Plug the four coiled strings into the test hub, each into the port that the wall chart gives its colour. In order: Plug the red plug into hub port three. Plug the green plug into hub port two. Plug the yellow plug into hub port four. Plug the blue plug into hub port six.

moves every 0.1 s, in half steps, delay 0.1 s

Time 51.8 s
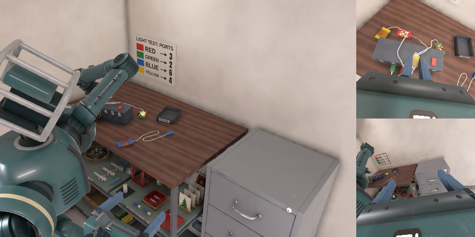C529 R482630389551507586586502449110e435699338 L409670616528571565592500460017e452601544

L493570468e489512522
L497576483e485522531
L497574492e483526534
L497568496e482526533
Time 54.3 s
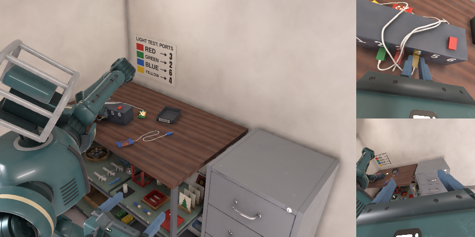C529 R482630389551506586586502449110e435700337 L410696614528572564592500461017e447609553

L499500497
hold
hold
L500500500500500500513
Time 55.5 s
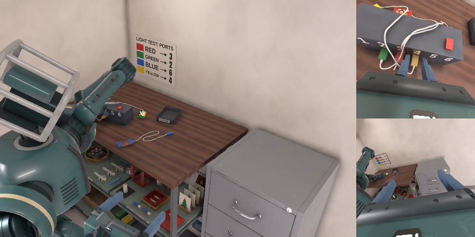C529 R482630390551507586586502449110e435699337 L410692613528571565592500461030e448607552

L551466465500512500500e530474452
L572482457500520500500e534476448
L586494451499526502500e534480445
L593498447499528502500
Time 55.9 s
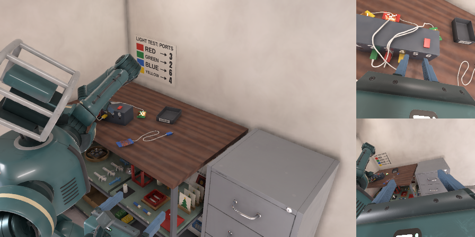C529 R482630389551507586586502449110e435699338 L420684606533571562588500453036e455601541

L594498444498530499500
L594498444498530499500e528486438
L593498446498530499500e524486436
L593496446500530500500e521488435
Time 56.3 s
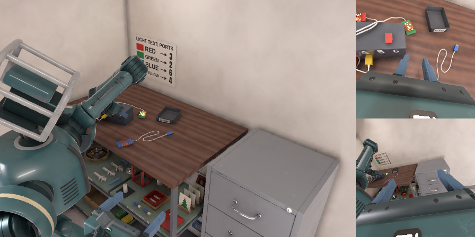C529 R482630390551507586586502449110e435699338 L441683593546571553575500434036e462598527

L593496446499530502500e517490433
L594500448497528501500
L594508454498526499500
L587520472498520499500e518514464
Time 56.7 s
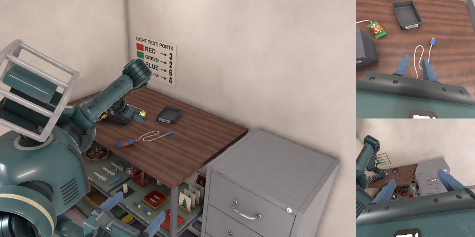C529 R482630389551507586586502449110e435699338 L462683582556572541559501419036e467597512

L580534492e520524483
L572544508e524534496
L557550519e523540511
L540542522e518536518
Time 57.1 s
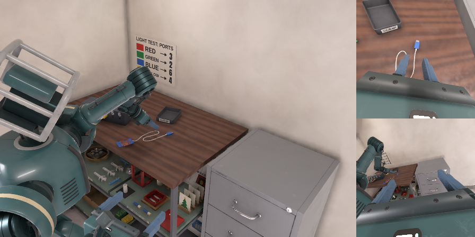C529 R482630389551507586586502449110e435699337 L480690579559572536552500414036e472602507

L525528517e511524514
L515516510e505512509
L508506506
L503500504
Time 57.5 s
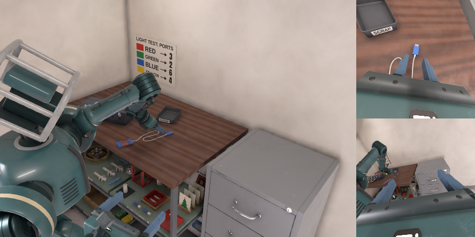C529 R482630389551507586586502449110e435700337 L487697582559572536552500414036e474608510

L502498501
L502500501
hold
hold
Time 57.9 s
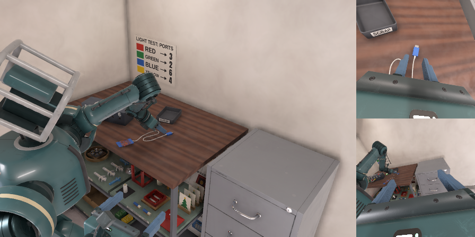C529 R482630389551507586586502449110e435700337 L487697583559572536552500414036e475608510

hold
L509506504
L519512511
L528522516
L532528520
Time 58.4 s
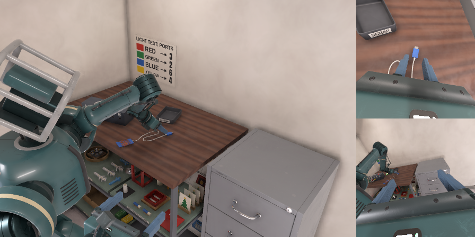C529 R482630389551507586586502449110e435700337 L489698584559572536552500414036e475609511

L525528517
L515522510e505516513
L507512504
hold
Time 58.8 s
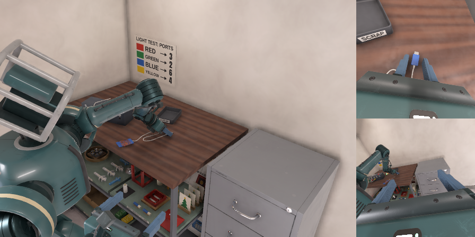C529 R482630389551507586586502449110e435699338 L495704588559572536552500414036e477615514

hold
L500500500500502500464
hold
hold
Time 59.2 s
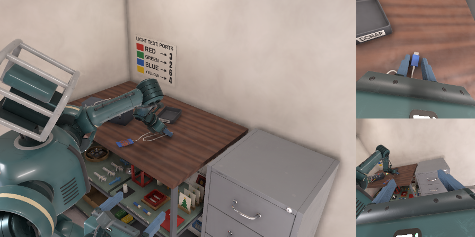C529 R482630389551507586586502449110e435699338 L495704588560572535551500414026e477615514

hold
hold
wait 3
L498488499
L496474498
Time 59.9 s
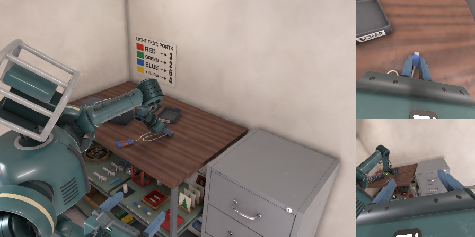C529 R482630389551507586586502449110e435699338 L495704588560572535551500414017e477615514

L493452496
L483434498500498500500e477448482
L459432502500492500500e472444489
L433440510500486500500e472452493
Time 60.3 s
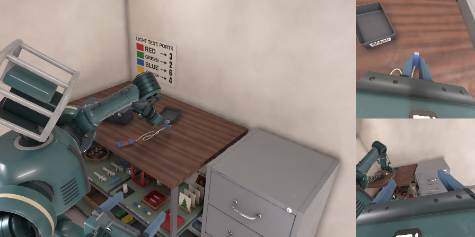C529 R482630389551507586586502449110e435700338 L492692587559572536552500415017e474607511

L416456517500478500500e478464500
L405468520500472500500e479474506
L397472523500468500500e480476508
L396474521500468500500e481478511
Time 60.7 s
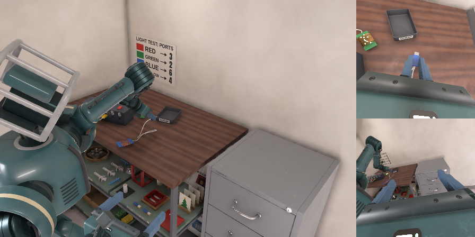C529 R482631389551507586586502449110e435700338 L472683591552572546567500426017e469599511

L396472521502468501500e482480514
L396472522502466501500e481480515
L396474521499466502500e480482519
L398478521499468502500e480486523
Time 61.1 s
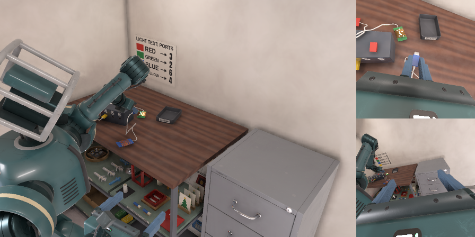C529 R482630389551507586586502449110e435699338 L449677596538572558583500445017e464594514

L408494520500474500500e482496538
L419516516500482500500e483508552
L441542511502490501500e492524563
L466562506e496538567
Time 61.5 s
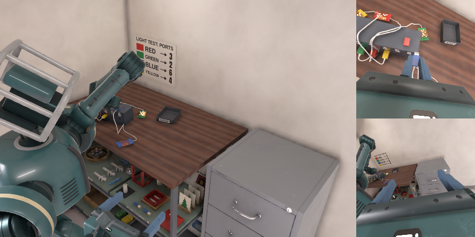C529 R482630389551507586586502449110e435700338 L430678599528572563592500460017e460593523

L483572503e501544563
L493570501e501544552
L498552499e501534534
L501532498
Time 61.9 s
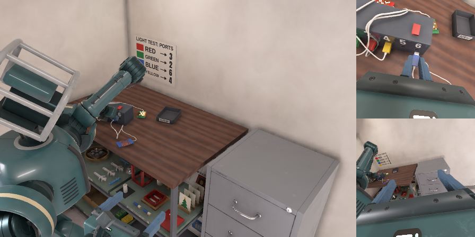C529 R482630390551507586586502449110e435699338 L426693600527572564592500461017e459602536

L502516501
L503506504
hold
L501498503
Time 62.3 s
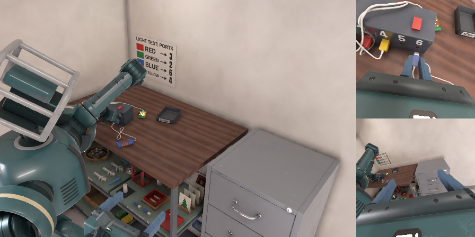C529 R482630389551507586586502449110e435699338 L427696600527572564592500460017e460605539

hold
hold
hold
L505500509
L506500519
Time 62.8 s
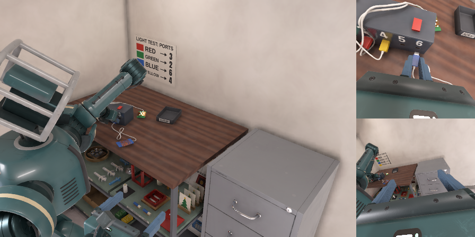C529 R482630389551507586586502449110e435699338 L427696601527572564592500461017e460605539

L506502519
L506500514
L506500514
L507500517
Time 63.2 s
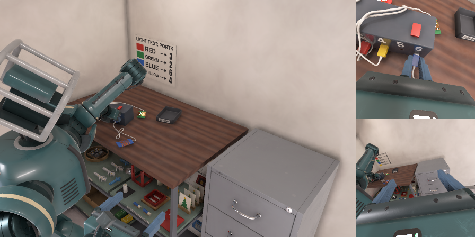C529 R482630389551507586586502449110e435699338 L428696604527572564592500461017e460605539

L508500520
L510500520e493498505
L509500522
hold
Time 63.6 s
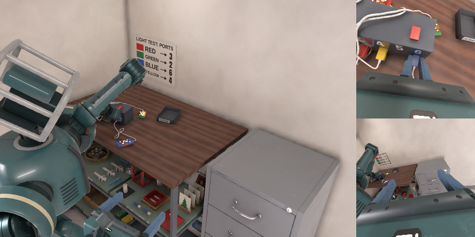C529 R482630389551506586586502449110e435699338 L429696606527573563592500461017e459605539

L503500508
L502500501
L500500500
hold
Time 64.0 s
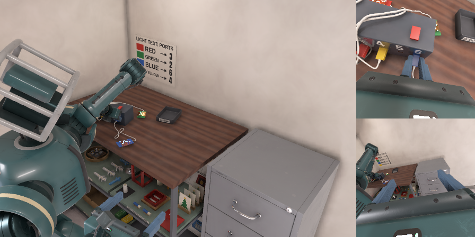C529 R482630390551507586586502449110e435700338 L429696606527572564592500461017e459605539

hold
L500500500
hold
L499500497
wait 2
L499500497498502499513
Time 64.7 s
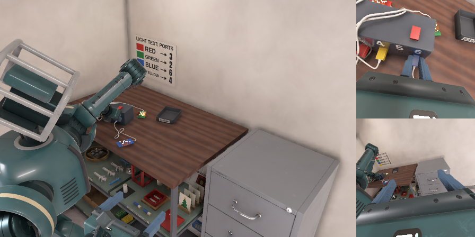C529 R482630390551507586586502449110e435699338 L429696606527572564592500461017e459605540

hold
L500498500500500500500
L500500500
L500494500
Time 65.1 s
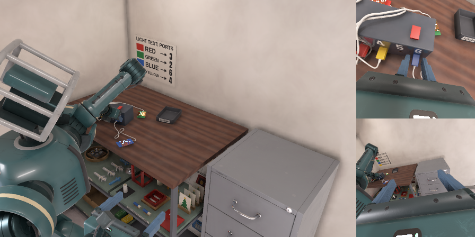C529 R482630389551507586586502449110e435699338 L429696605528572564592500460030e459605540

L498484499
L500464496
L498440495e496460462
L496420489e492446449
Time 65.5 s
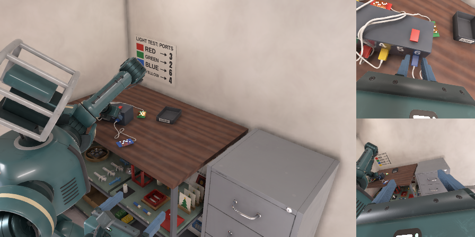C529 R482630390551507586586502449110e435699338 L429692605528572564592500460030e459603537

L493408483e489442437
L492408480e489448432
L491418478e491458437
L492436480e493470450
